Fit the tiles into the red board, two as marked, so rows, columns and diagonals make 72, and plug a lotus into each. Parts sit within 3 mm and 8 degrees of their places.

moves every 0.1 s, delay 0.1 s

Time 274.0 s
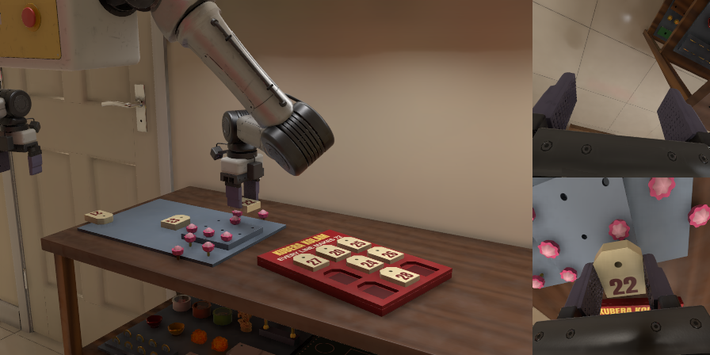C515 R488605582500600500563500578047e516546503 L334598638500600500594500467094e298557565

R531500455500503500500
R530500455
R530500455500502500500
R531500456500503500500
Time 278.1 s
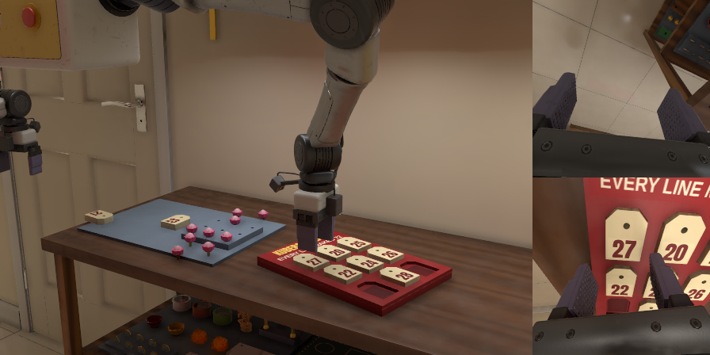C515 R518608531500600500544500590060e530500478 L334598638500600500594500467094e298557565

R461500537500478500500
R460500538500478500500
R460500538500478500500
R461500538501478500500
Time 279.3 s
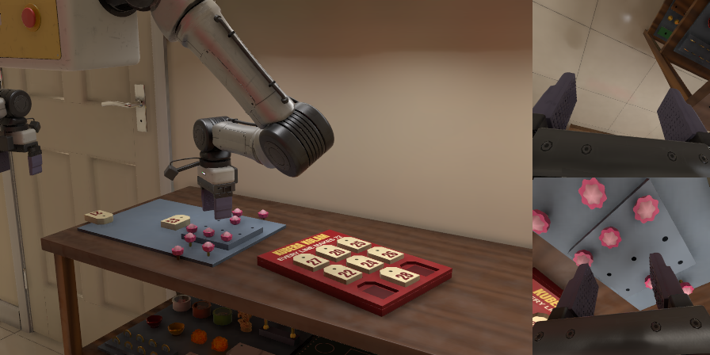C515 R468607577500600500450500586060e512551506 L334598638500600500594500467094e298557565

R462500537500478500500
R461502537500478500500
R464505535500480500500e477515544
R471508528501485501500
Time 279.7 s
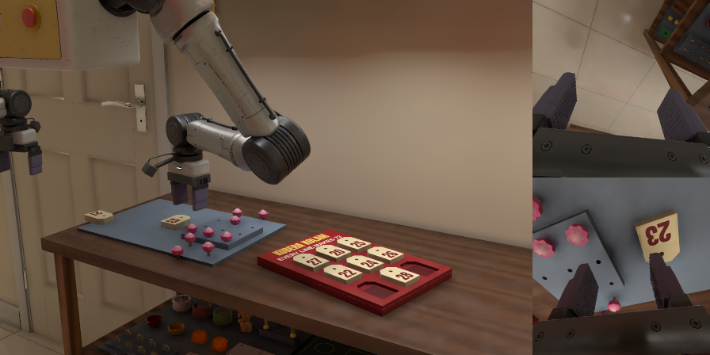C515 R451608593500600500424501565060e503560527 L334598638500600500594500467094e298557565

R479510518500491501500
R490507509500496500500
hold
hold
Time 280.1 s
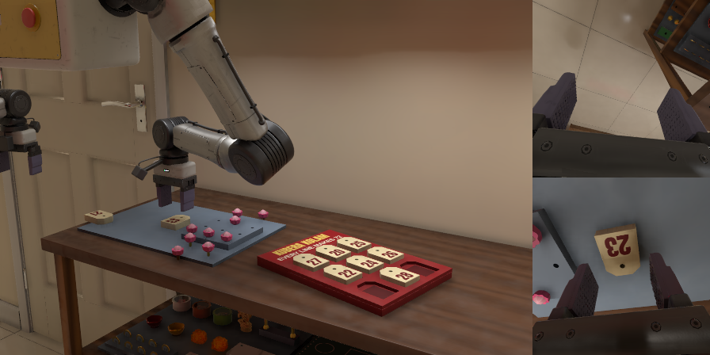C515 R443611601500600500416500555060e496564538 L334598638500600500594500467094e298557565

hold
hold
hold
R500500499
hold
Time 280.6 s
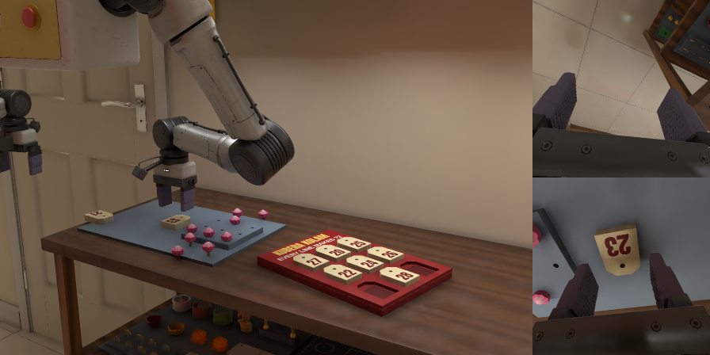C515 R443611600500600500417500555060e496564538 L334598638500600500594500467094e298557565

hold
hold
R500510500
R500519500
R500520499
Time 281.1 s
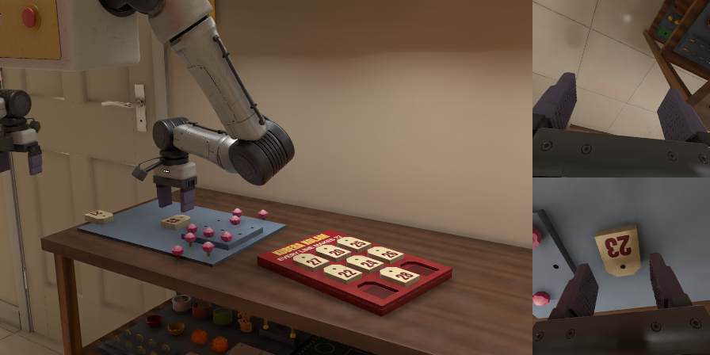C515 R443614600500600500417500555060e496564538 L334598638500600500594500467094e298557565

R500516500500500500479
R500510500
R500505500
hold
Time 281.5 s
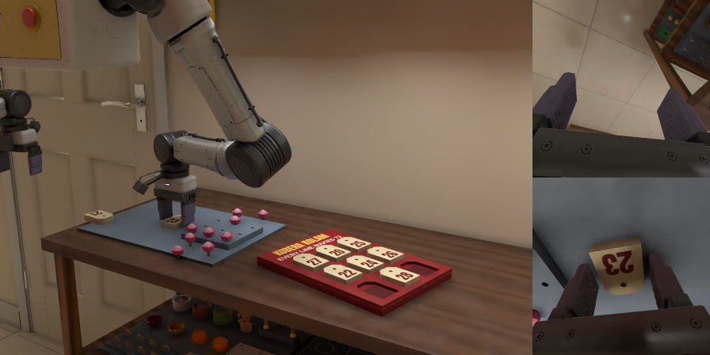C515 R443620600500600500417500555054e495565537 L334598638500600500594500467094e298557565

hold
hold
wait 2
R501488499500504500500
R502475498500510500500
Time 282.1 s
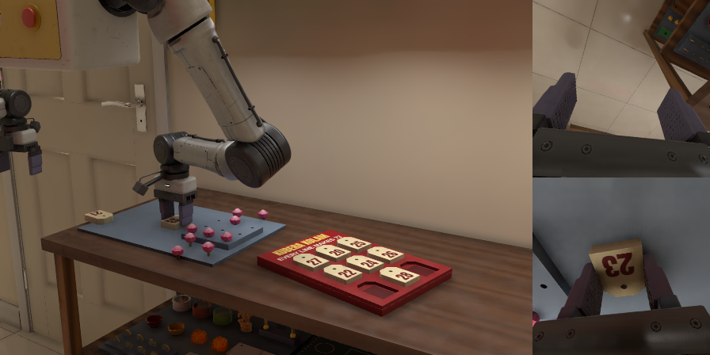C515 R443620600500600500417500555047e495565537 L334598638500600500594500467094e298557565

R506470494500520500500
R511472489500528500500e498503480
R517479483500532500500
R522488479499533500500
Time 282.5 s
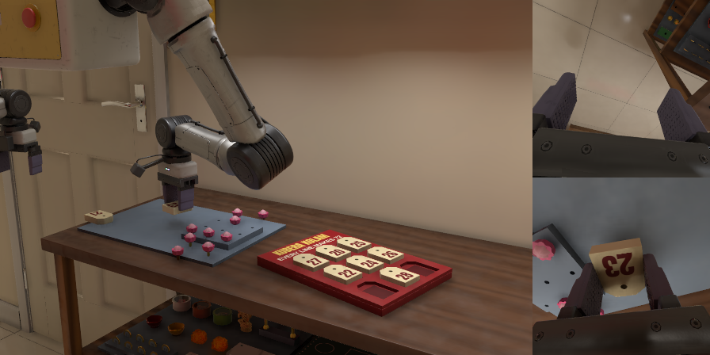C515 R446609598500600500435499576047e495565532 L334598638500600500594500467094e298557565

R524494477499533500500
R525498476500533499500
R524500476500532499500
R524501476500532500500
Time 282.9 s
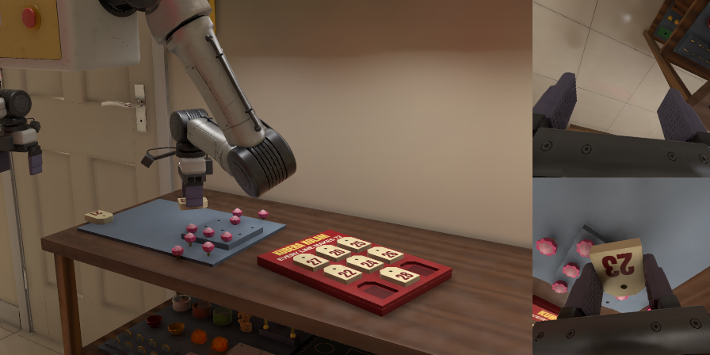C515 R456605588500600500480500598047e497564517 L334598638500600500594500467094e298557565

R525500476500533500500e496493463
R525500476500533500500e495492463
R524501476500532500500e496491466
R525500476500532500500e496490467
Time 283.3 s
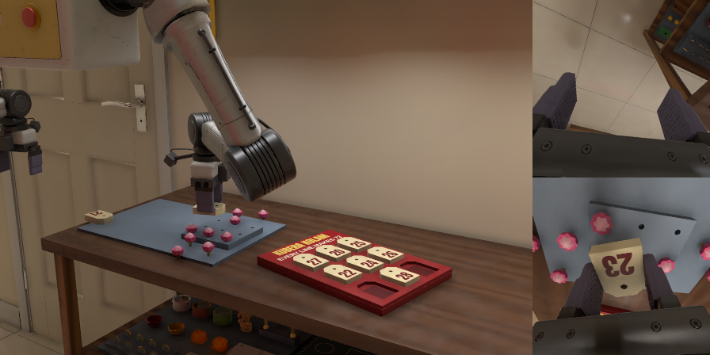C515 R469605576500600500536500593047e496560497 L334598638500600500594500467094e298557565

R525500476500532500500
R525500476500532500500
R524500476500533500500
R524500476499533500500
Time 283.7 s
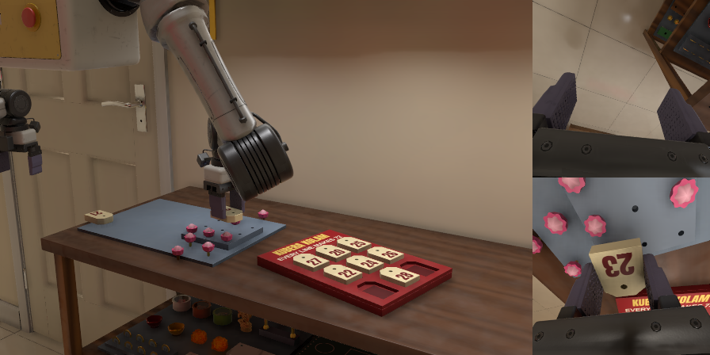C515 R478605567499600501572500570047e494556487 L334598638500600500594500467094e298557565

R525500476499532499500e487491475
R525500476500532499500e484492476
R524500476500532500500
R524500476500533500500
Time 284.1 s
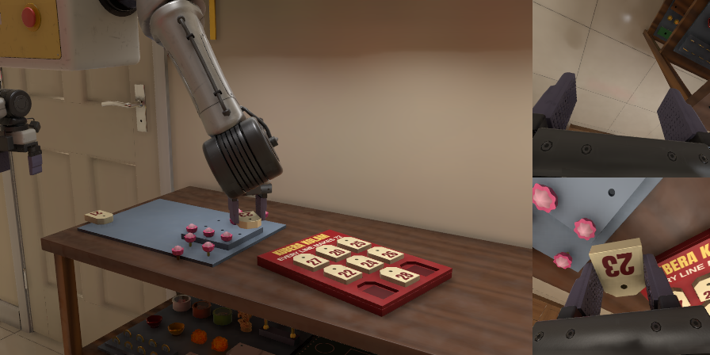C515 R491605555500600500598500521047e488551473 L334598638500600500594500467094e298557565

R525500477500533500500
R525500476500532500500
R525500476500532500500
R524500476500532499500e476503492
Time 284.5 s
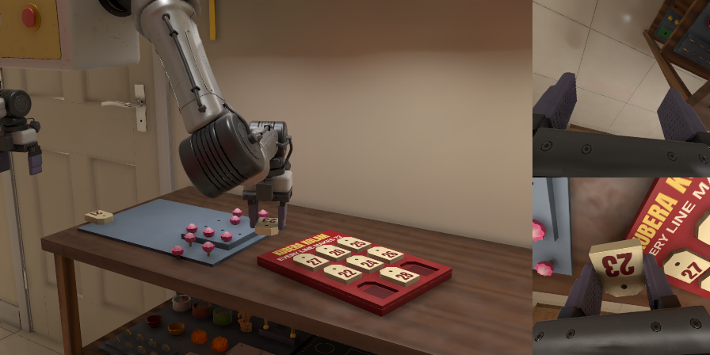C515 R501605546499600501597501477047e482549467 L334598638500600500594500467094e298557565

R524501476499532500500e476505496
R524501476499532500500
R525500476500532499500
R525500476500533499500
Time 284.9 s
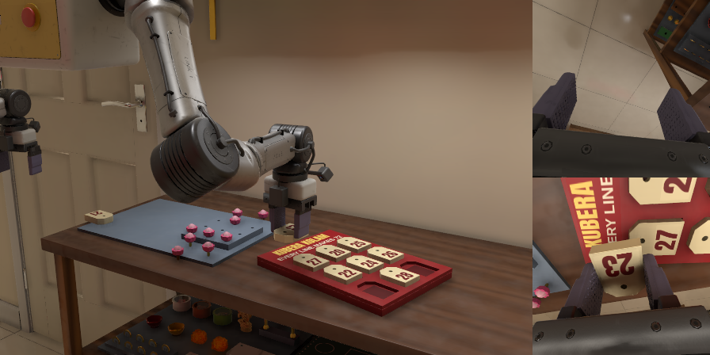C515 R512605536500600500575500433047e472551465 L334598638500600500594500467094e298557565

R525500476500533500500
R525500477500532500500
R525500477500532500500
R525500476499532500500
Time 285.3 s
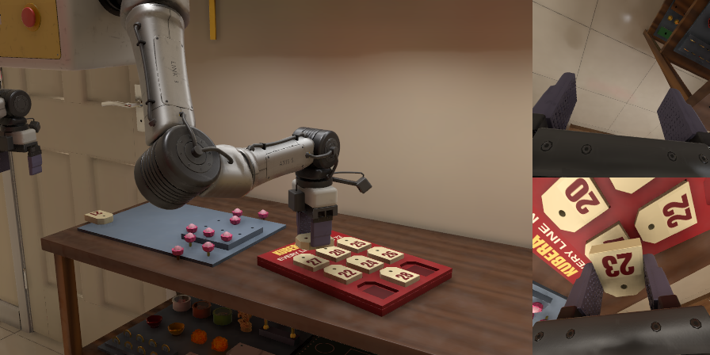C515 R523605525500600501533501406047e466554466 L334598638500600500594500467094e298557565

R524500476499532500500
R525500476500533499500
R525503476500533499500
R524507477499532500500
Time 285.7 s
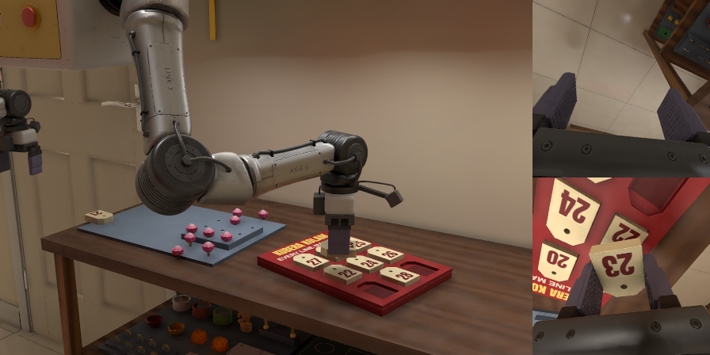C515 R535606513500600500477501403047e464559473 L334598638500600500594500467094e298557565

R523512478500532500500
R522515479500531500500
R518516482499524500500
R515515486499516499500
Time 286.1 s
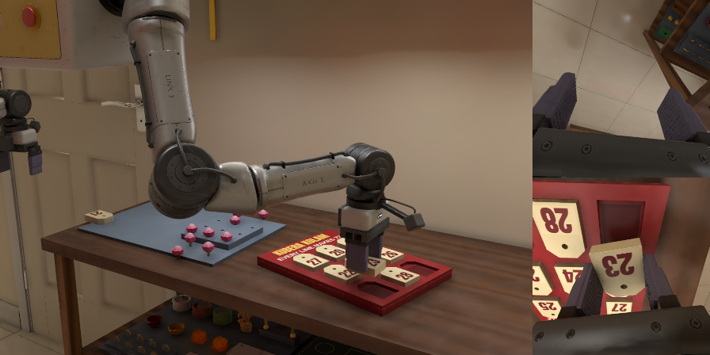C515 R544610505500600500439500421047e467563479 L334598638500600500594500467094e298557565

R509509493500508499500
hold
R500500500
hold
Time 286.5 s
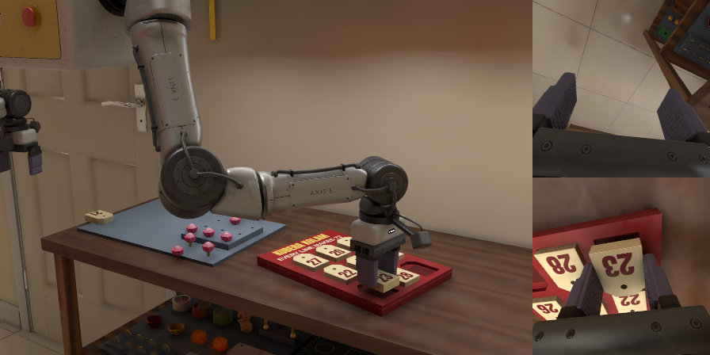C515 R548615501500600500428500431047e469564482 L334598638500600500594500467094e298557565

hold
R500504500
R499509500500500501500
R499510500
R500509500500500500510
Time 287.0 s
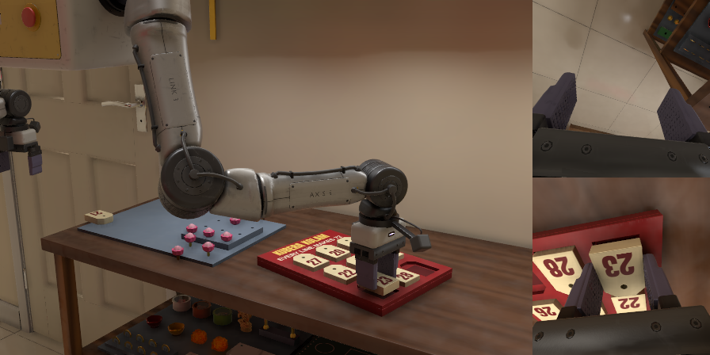C515 R548617501500600500428500431047e469564483 L334598638500600500594500467094e298557565

R500506500499500500508
R500503500
R500501500500500500500
hold
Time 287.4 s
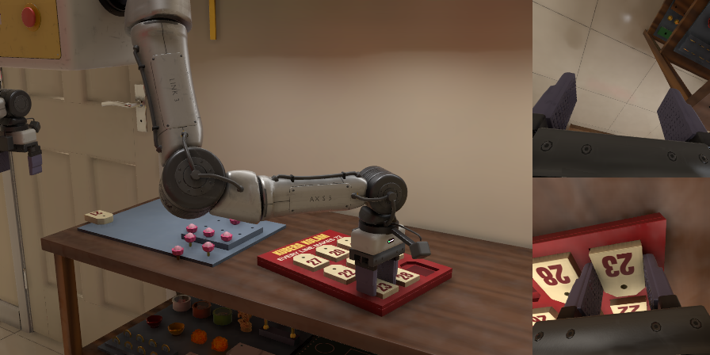C515 R548619501499600499428499431047e469564483 L334598638500600500594500467094e298557565

hold
hold
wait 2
R498486501500497500500
R494473504500492500505
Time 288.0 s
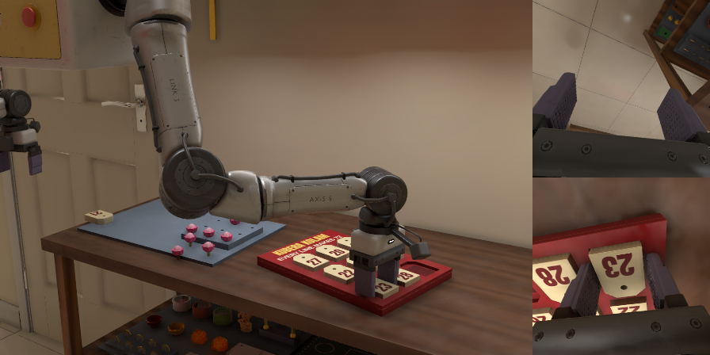C515 R548619501499600499428499431055e469564484 L334598638500600500594500467094e298557565

R481472513500484500500
R467479524500477500500
R457489531500473500500
R454497533500472500500
